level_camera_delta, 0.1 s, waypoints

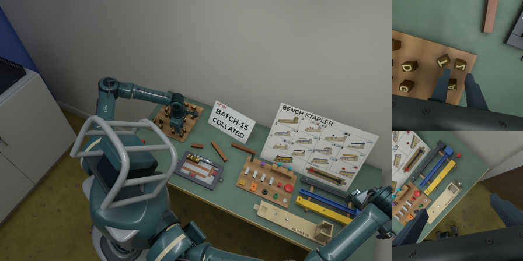R 512 819 274, 25 96 14, 48 1 -88, 110. L -77 1139 837, 1 100 0, -36 0 -93, 27. Base. Camera 1203, 1 81 59, 100 -1 0

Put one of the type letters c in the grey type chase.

R500501501 L453502583501495501500 B500500500
